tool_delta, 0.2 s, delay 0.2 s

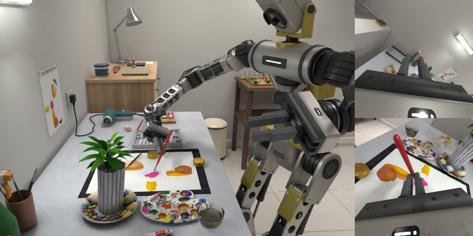R -65 494 997, 25 48 -84, -74 -47 -49, 8. L 140 186 462, -99 10 -13, -16 -47 87, 22. Base. Camera 572, 0 34 94, 100 0 0

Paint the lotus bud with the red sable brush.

R500497498500500500492 L500500500 B500500500
